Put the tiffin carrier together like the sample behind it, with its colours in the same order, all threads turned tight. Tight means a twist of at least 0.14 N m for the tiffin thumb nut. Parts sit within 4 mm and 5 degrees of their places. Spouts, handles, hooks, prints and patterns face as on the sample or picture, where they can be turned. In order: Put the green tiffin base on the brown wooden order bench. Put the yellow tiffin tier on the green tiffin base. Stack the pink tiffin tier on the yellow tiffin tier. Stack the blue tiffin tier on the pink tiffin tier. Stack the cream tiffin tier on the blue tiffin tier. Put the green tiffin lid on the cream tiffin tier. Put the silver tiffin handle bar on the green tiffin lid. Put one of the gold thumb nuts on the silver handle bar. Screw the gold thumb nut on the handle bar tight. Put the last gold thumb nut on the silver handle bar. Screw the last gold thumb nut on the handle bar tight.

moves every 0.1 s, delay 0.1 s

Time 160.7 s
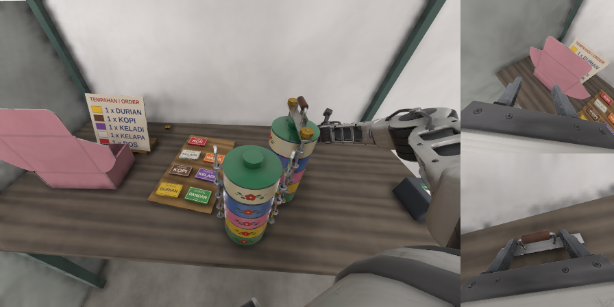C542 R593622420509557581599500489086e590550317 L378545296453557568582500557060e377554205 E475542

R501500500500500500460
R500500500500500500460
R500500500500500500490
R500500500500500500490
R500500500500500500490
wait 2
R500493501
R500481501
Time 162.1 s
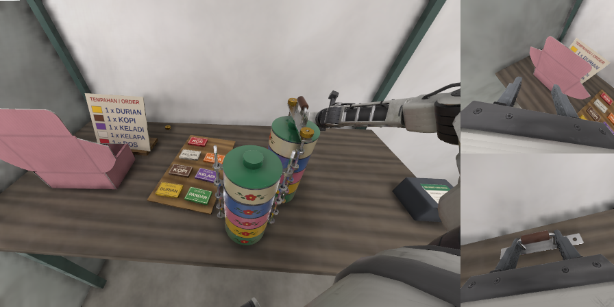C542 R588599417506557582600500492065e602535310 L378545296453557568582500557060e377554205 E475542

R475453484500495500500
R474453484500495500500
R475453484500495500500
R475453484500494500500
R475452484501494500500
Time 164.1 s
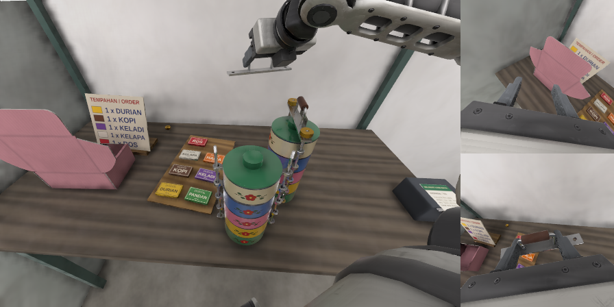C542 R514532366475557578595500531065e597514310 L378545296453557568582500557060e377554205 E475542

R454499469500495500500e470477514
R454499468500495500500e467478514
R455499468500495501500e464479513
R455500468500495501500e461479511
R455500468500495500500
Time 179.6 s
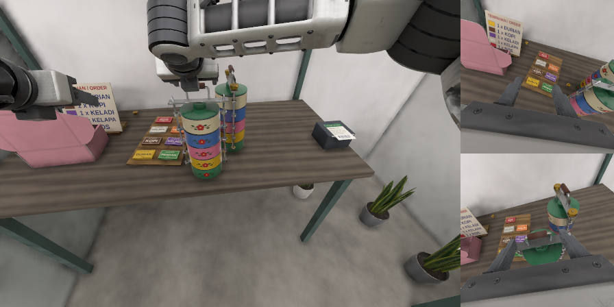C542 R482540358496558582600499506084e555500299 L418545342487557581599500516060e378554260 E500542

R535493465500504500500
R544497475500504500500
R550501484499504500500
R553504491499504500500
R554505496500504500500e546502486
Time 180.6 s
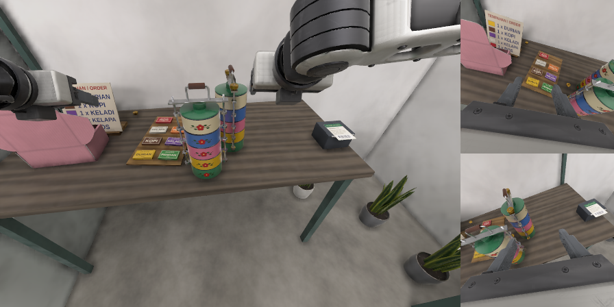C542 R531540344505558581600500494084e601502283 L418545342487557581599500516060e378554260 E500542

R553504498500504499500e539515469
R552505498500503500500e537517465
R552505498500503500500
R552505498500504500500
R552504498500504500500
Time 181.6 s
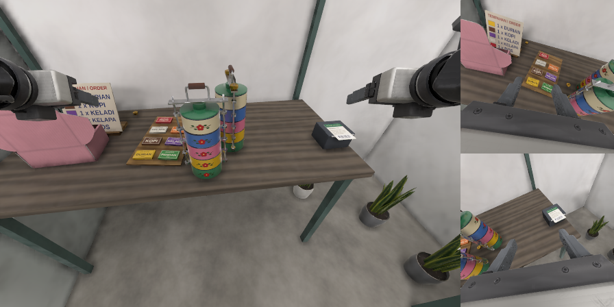C542 R582545342514557581599500484084e628524249 L418545342487557581599500516060e378554260 E500542

hold
R501500500
hold
hold
B504500498
B516500492
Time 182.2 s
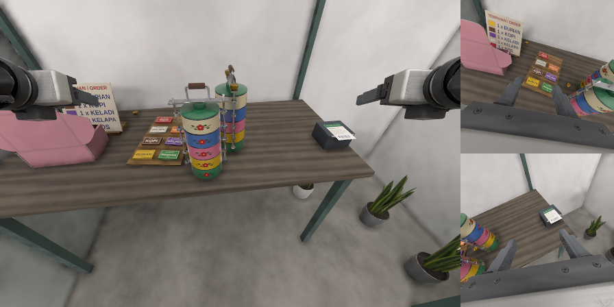C542 R585545341514557581599500483084e628525248 L418545342487557581599500517060e378554260 E500542

B532500484
B545499477
B551499474
L501500501 B549499475
B540499479
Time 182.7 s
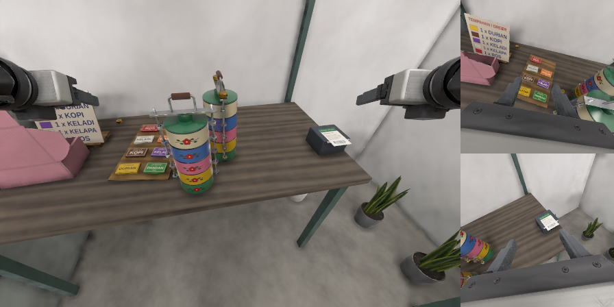C542 R585545341514557581599500483084e629525249 L418545342487557581599500517060e379554263 E500542

B526499487
L499499497
L499499497
hold
hold
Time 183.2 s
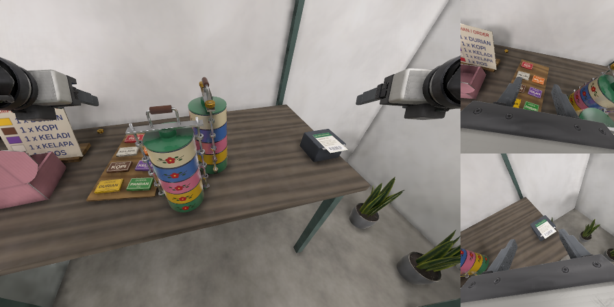C542 R585545342514557581599500483084e629525248 L418545342486557581599500517060e378554260 E500542

hold
hold
L504506507500504500480
L508514515499509500500
L512521522499514500500
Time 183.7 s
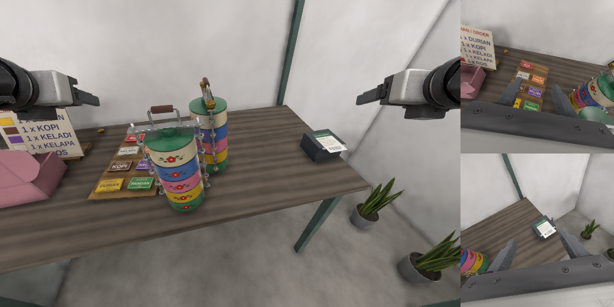C542 R585545341514557581599500483084e628525248 L419547344490557581599500512041e379555260 E500542

L515525526499517500500
L516528528499519500500
L517528529499519500500
L516528528499519500500
L517527527499519500500
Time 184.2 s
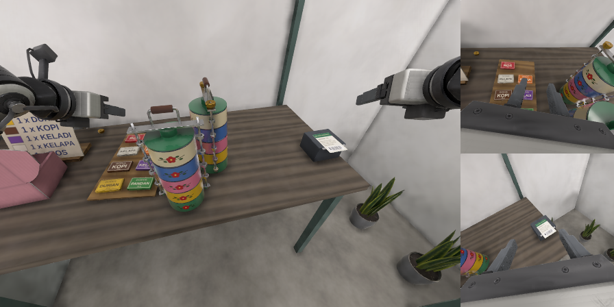C542 R585545341514557581599500483084e628525248 L427561359516559579598500480040e382562263 E500542

L517528524499518500500
L518529522499518500500
L518531518499519501500
L518531516500519501500
L519532513500519501500
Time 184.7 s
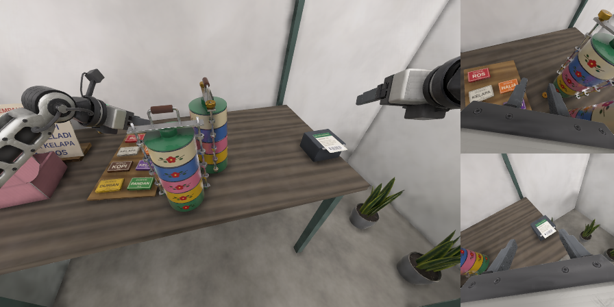C542 R585545341514557581599500483084e628525248 L437577371542561567585500448040e390568271 E500542

L520533510499519501500
L520533507499519501500
L521535504500518501500
L521536501500518501500
L521536499500518502500
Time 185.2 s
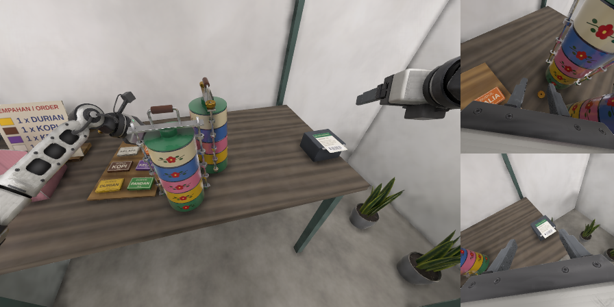C542 R585545341514557581599500483084e628525248 L448596375561562548562500422040e401573279 E500542

L519532498500517502500
L517528497500515501500
L512521498500511501500
L508515499500507501500
L504507500
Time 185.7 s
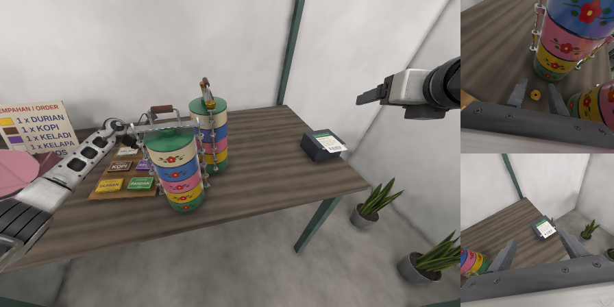C542 R585545341514557581599500483084e628525248 L456611374571564530539500408040e410574286 E500542

L501502500500501500500
hold
hold
L500500500
hold
L500506499
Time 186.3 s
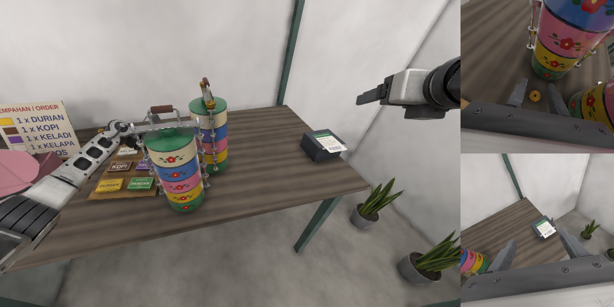C542 R585545341514557581599500483084e628525248 L457612374571564529537500407040e411574286 E500542

L500515497499500501500
L501522496
L501523498
L500520499
L500515500
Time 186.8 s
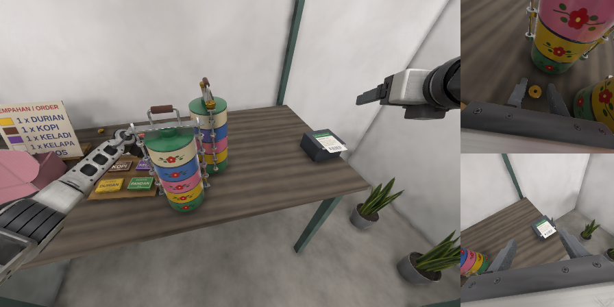C542 R585545341514557581599500483084e628525248 L457623373571565528537500407040e414576286 E500542

L500510500
hold
hold
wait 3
L499499500
hold
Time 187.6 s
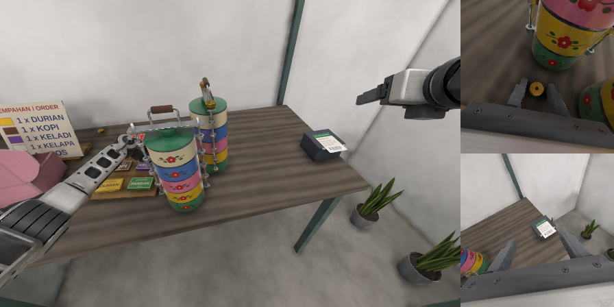C542 R585545341514557581599500483084e628525248 L457624373571565528537500407040e415577286 E500542

hold
hold
L500500500500500500460
hold
hold
hold
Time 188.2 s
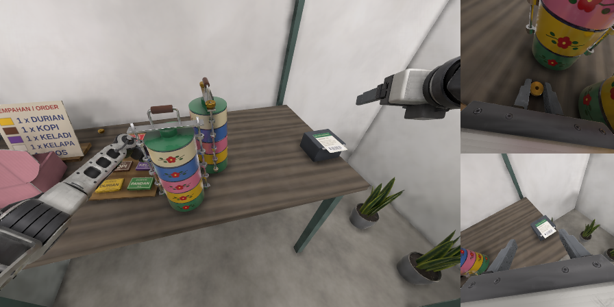C542 R585545341514557581599500483084e628525248 L457624373571565528537500407025e414577286 E500542

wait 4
L500494500
L500483500
L497470499
L492459497500499500500
L485455495500497499500
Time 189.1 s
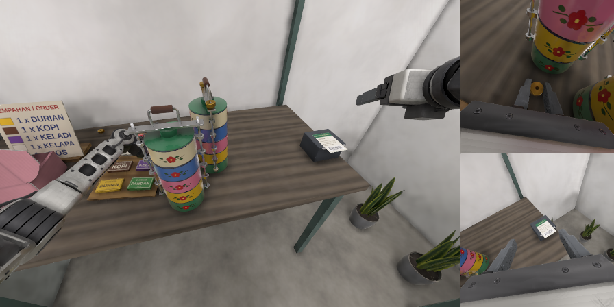C542 R585545341514557581599500483084e628525248 L456613372570565529538500408025e409574284 E500542

L477456492500496499500e476492487
L472458489500495500500
L471459489500495500500
L473459488500495500500
L474458486500495500500
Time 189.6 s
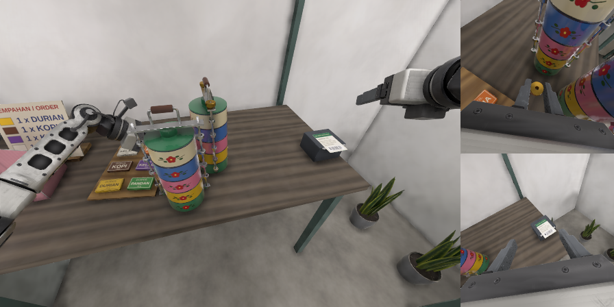C542 R585545341514557581599500483084e628525248 L442589367567565536547500412025e395568277 E500542

L477458483500495500500
L480458480500494499500
L485459476500494499500
L489459472500494500500
L495461469500494500500
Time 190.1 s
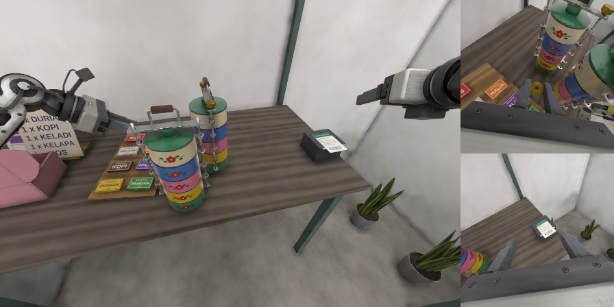C542 R585545341514557581599500483084e628525248 L432567355563565543557500418025e383559266 E500542

L501464466500494500500
L507467464500494500500
L511470462499494499500
L514474463499495499500
L515480467500496500500
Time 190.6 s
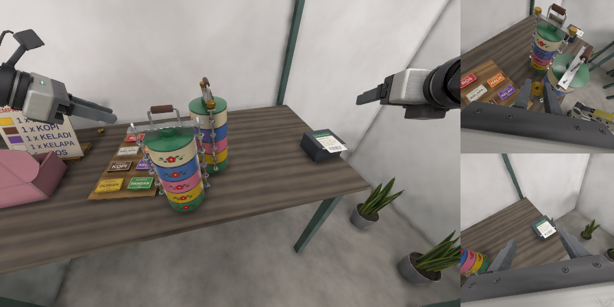C542 R585545341514557581599500483084e628525248 L435549335558565550566500425025e374547251 E500542

L513486474500497500500
L510490482
L506494490500499500500
L503497496
hold
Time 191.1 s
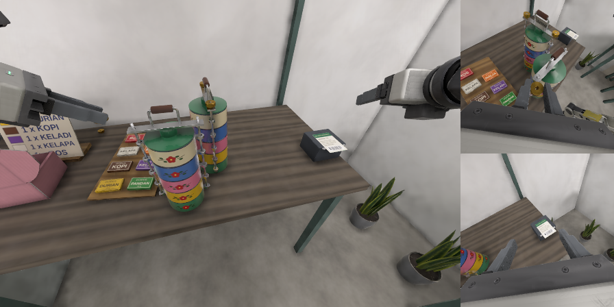C542 R585545341514557581599500483084e628525248 L440545326555565552569500427025e371540245 E500542

L500500500
hold
hold
L506500507
L514501514
L519503518
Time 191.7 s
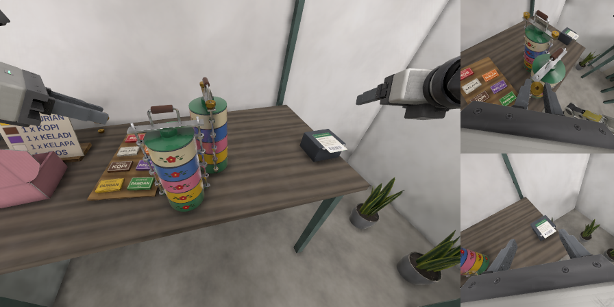C542 R585545341514557581599500483084e628525248 L442544328556565552568500427025e374546252 E500542

L519506517
L513509511
L506511505500500499500
L501508501
hold
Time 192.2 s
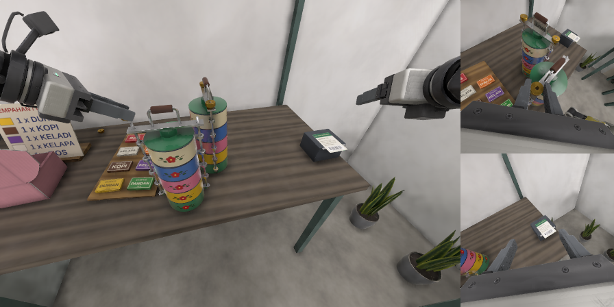C542 R585545341514557581599500483084e628525248 L449549334556564552568499427025e377551259 E500542

hold
hold
L500500500
L501502500
L501504500
L500504500
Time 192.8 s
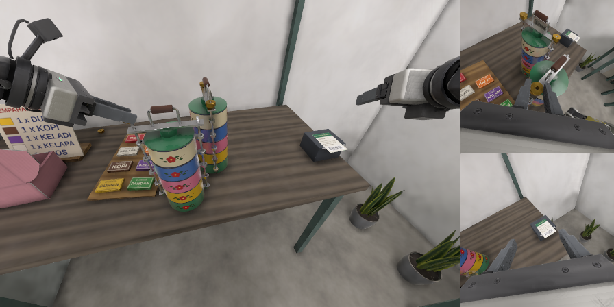C542 R585545341514557581599500483084e628525248 L449550334556564552568499427025e377551259 E500542

L500504500
L500504500
L500504500
L500504500
L500504500
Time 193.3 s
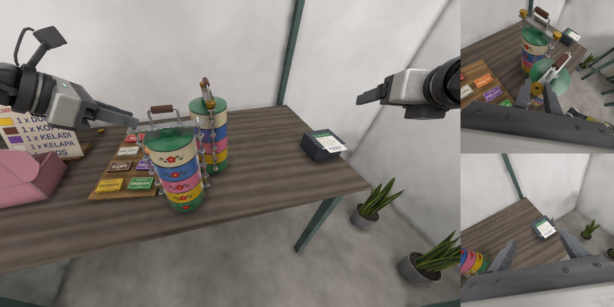C542 R585545341514557581599500483084e628525248 L449552334556564552568500427025e377552258 E500542

L500504500
L500504500
L500500500500500500500
hold
hold
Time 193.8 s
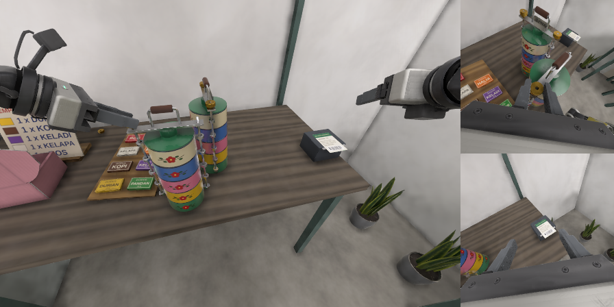C542 R585545341514557581599500483084e628525248 L449552334556564552568500427024e376551257 E500542

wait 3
R488500499500497500460 L500500500500500501510
R474499499500494500460 L500501500499500501500
R460499498500491500461 L500501499497500503500
R452500497500489500500 L500501500494500506500
R448500497500488500500 L500502500491500509500
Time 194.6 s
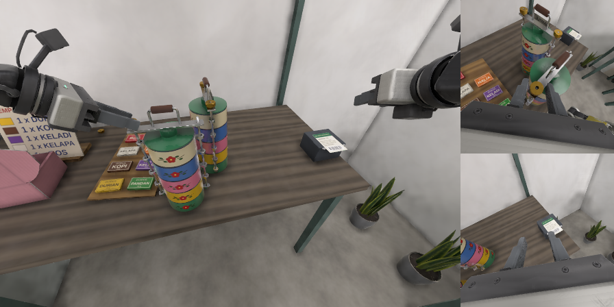C542 R569545341504557582600500495025e626520255 L449552334553569549568500427034e378552261 E500542

R446499497500487500500e486482527 L499503500489500512500
R446499497500487500500e483480527 L499502500488500513500
R447499496500487500500e481481527 L499502499488500513500
R446499496500487500500 L499502499488500513500
R446499496500488501500 L499501499488500513500e515485525
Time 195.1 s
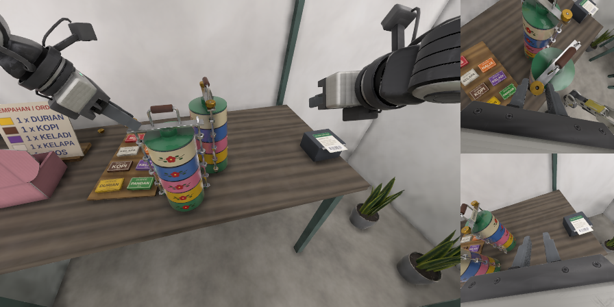C542 R540544339485557581598499519025e616511270 L448554334535588532568500427034e386548277 E500542

R446499496500488501500 L499501499488500513500e513480522
R447499496500487500500 L499501499488500513500e512478519
R447499496500487500500 L499501498488500513500e515479519
R447499496500487500500 L499500499488500513500e516479518
R447499495500487500500 L499500499489500511500e513480514
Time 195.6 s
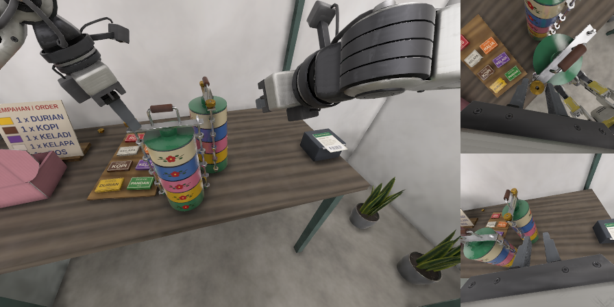C542 R511544337467558575591500541025e600504285 L448554333511599511568500427034e394537288 E500542

R447499495500487500500 L499500499491500509500
R448501497500488501500 L499500499494500507500e508485506
R451505500500489501500 L499500499496500505500e503483502
R463513507500493500500 L499499500498500503500
R477520513500497500500 L500500500
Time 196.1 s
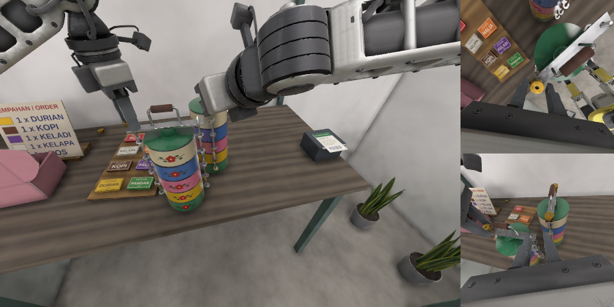C542 R486545336453558567582500558025e582504296 L447554333499600500568501427034e397529291 E500542

R488521513
R493515510
R497507505
hold
hold
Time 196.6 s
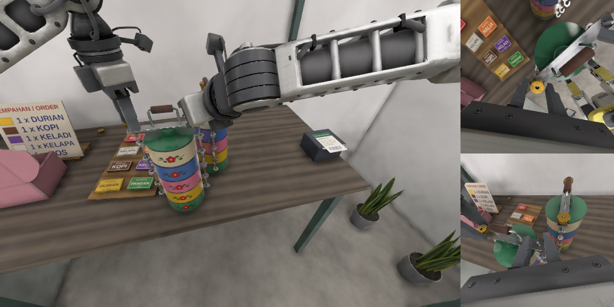C542 R481553341452558566581500559025e578508299 L447554333499600500568501427034e398529291 E500542

R500500500
L500500500500496500500
L500500500500478500500e496485495
L500500500500459500500e493470490
L500499500501449500500e494465488
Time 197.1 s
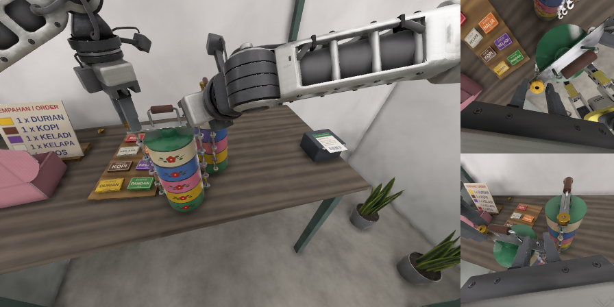C542 R481553341452558566581500559025e578508299 L447554333499600499583501444034e396523289 E500542

L500500500501447500500e497472490
L500500500501447500500
L500499500500448500500
L500500500500448500500
L500500500501447500500
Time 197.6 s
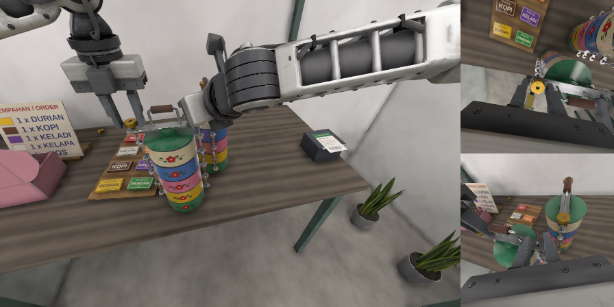C542 R481553341452558566581500559025e578508299 L447554333499600499589501546034e395515286 E500542

L500500500501447500500
L500500500500447500500e500494498
L500500500500447500500
L500500500500451501500
L500500500500470501500
